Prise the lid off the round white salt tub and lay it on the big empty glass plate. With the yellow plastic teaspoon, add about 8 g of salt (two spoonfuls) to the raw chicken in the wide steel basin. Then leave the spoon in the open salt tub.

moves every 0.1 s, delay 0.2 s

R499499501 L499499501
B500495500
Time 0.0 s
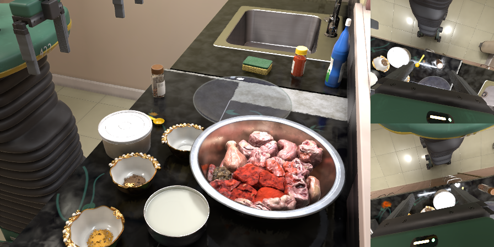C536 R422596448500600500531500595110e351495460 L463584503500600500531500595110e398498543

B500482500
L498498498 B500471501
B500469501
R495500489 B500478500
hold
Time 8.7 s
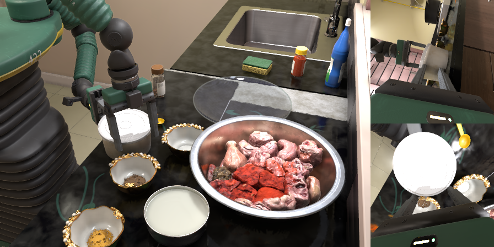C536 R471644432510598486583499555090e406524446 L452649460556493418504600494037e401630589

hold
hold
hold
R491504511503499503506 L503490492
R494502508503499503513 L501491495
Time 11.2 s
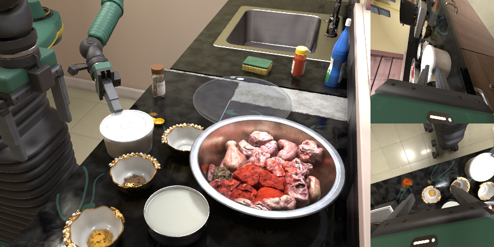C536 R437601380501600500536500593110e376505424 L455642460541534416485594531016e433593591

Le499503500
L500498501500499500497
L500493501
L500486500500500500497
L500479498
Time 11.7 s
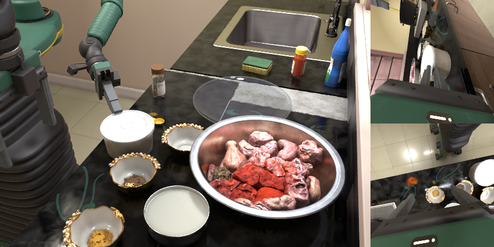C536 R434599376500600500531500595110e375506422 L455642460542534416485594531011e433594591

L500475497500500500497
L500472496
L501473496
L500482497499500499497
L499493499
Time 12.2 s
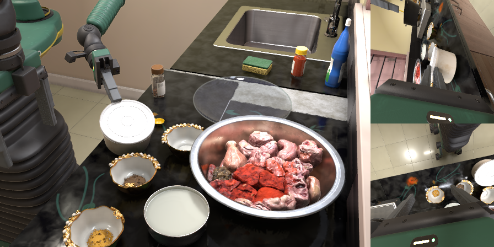C536 R434599376500600500531500595110e375506422 L455630459541535416484594531009e437584590

hold
hold
hold
hold
R498498501 L499499501
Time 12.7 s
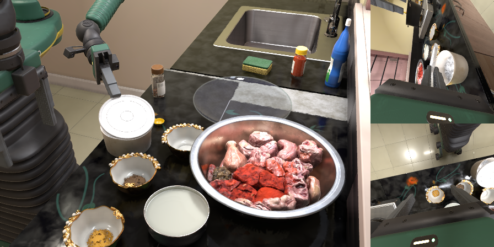C536 R434599376500600500531500595110e375506422 L456628458542534416485594530009e438581589

hold
hold
R499499501
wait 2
L516488512501498501500
L533477523502496501500
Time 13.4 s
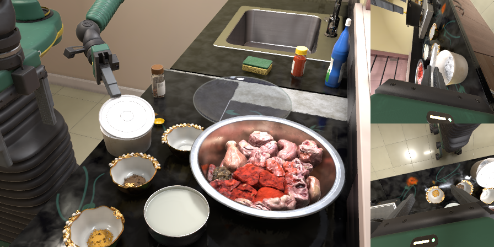C536 R434599376500600500531500595110e375506422 L456628458542534416485594530009e437581589

L540475527503495501500
L542480527502495501500
L543486528502496502500
L544492529502496501500
L545496529502495501500
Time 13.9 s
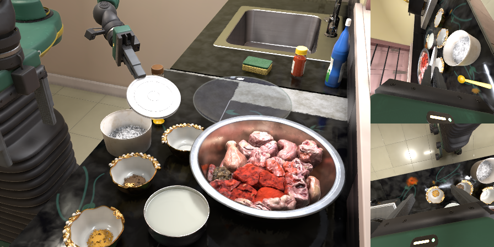C536 R433599376500600500531500595110e375506422 L474619470547538420480592533009e432564595

L545499530502495501500
L545499530502496501500
L545499530502496501500
L545499530502495501500
L545499529502495501500
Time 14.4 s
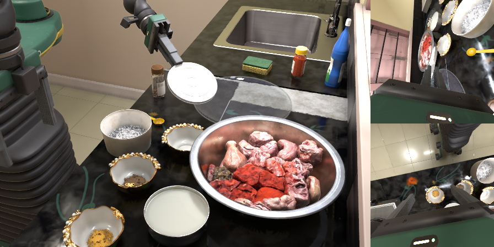C536 R434599377500600500531500595110e375506422 L499618487551543426475590535009e427555598

L545500529502495501500
L544501529502496501500
L541508524502496501500
L536518519502496501500
L530529513502496500500
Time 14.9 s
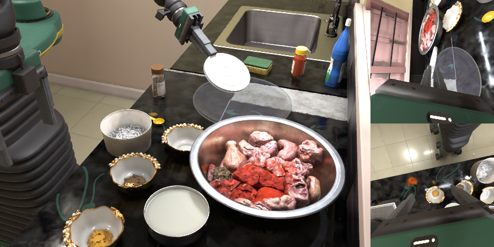C536 R434599377500600500531500595110e375506422 L524619503556546431470589536009e430553595

L524538508502497500500
L514541505502498501500
L505538504503499502500
L498534505503499502500
L494529505503499502500
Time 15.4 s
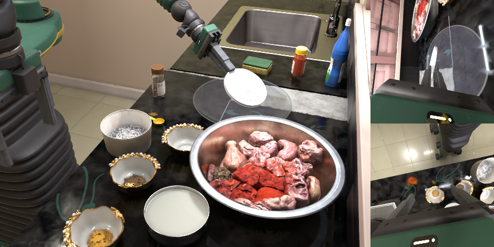C536 R434599377500600500531500595110e375506422 L537637509558550435467587537009e437566589

L494526504
L496522502501500501505
L497518501
L498514501
L499507500501500500505
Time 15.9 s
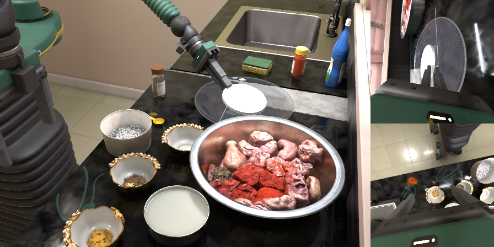C536 R433599377500600500531500595110e375506422 L535652511557553437465585539010e438576589

hold
hold
hold
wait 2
L499498499500500500509
L500496498500500500510
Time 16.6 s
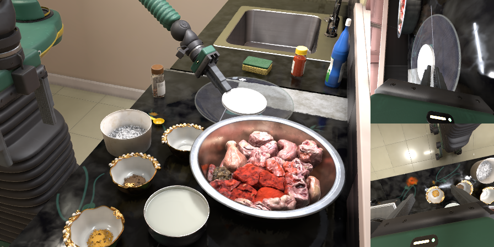C536 R434599377500600500531500595110e375506422 L535655511557553437465585540010e438578588

L500495497500500500509
L499498499
L496496503
L492490507500500500503
L492473508
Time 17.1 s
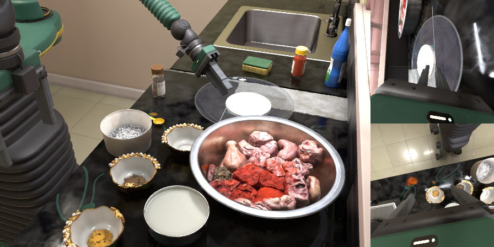C536 R433599377500600500531500595110e375506422 L535654510557553437465585540019e439578588

L494455506500500500504
L495447503
L494447501500501500504
L492452499502502499500
L489459498503503497500
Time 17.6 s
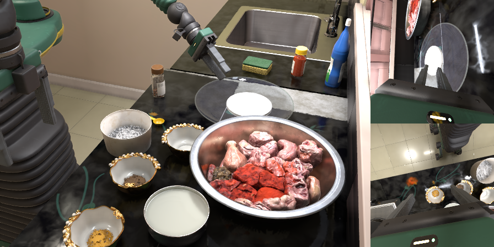C536 R434599377500600500531500595110e375506422 L533638514557553438464585540026e435563592

L485469496505505495500
L481478494507506493500
L477487491509507491500
L473495488510508490500
L472500487511509490500
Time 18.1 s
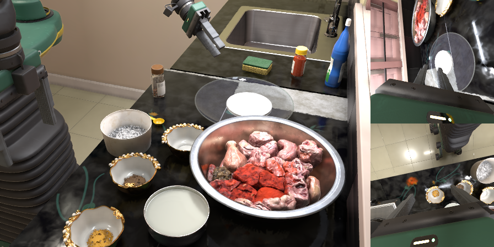C536 R434599377500600500531500595110e375506422 L526619512557554438473583548030e429545591

L471502486512510489500
L470502487512510489500
L470502487512510489500
L470502487512510489500
L470503486512510489500
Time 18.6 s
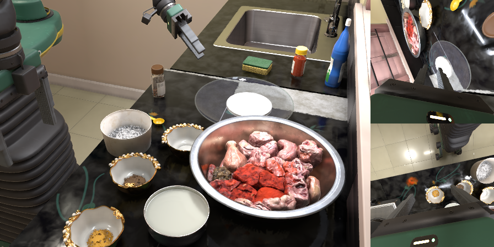C536 R434599377500600500531500595110e375506422 L511619505557556440498574568030e425537591

L470503487512509489500
L470503487512509489500
L470502487512510489500
L470502486512510489500
L470502486512509489500
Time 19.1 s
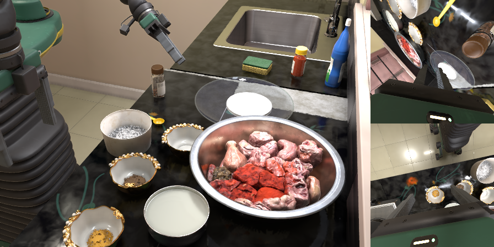C536 R434599377500600500531500595110e375506422 L496621498559557443525554581030e423528584

L471503487512509489500
L471508488511509489500
L473514488511509490500
L480517490509507492500
L490511495
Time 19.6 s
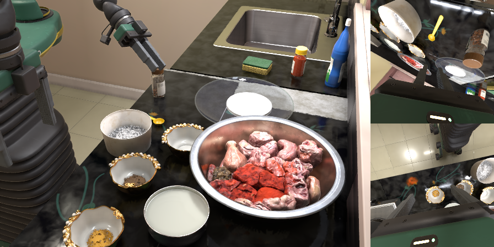C536 R433599376500600500531500595110e375506422 L480624491561557445549527583030e426520570

hold
hold
hold
hold
L494513495504503497500
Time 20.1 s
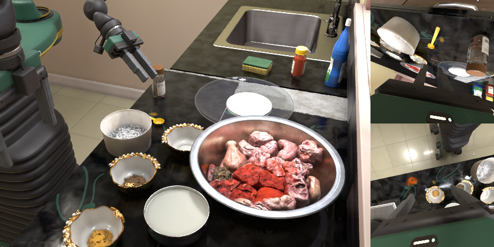C536 R434599376500600500531500595110e375506422 L475629488562557446555517582030e431523565

L488527489507506494500
L487533488507506493500e533537481
L488532490506505494497e529538482
L490529495505503496500e522535485
L492525498503502497500
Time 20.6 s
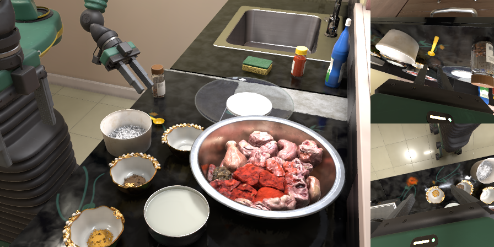C536 R434599376500600500531500595110e375506422 L472639484562557446562507579030e440532559

L494523500
L497520502501500500495
L498516502
L498512501500500500500
L499506500
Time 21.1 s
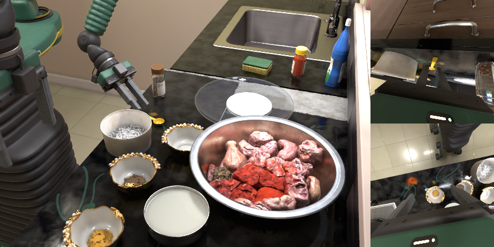C536 R433599376500600500531500595110e375506422 L469653483563557447564500576022e449549554

L499501501
L499499501
L499499501500500500493
hold
hold
L499498500
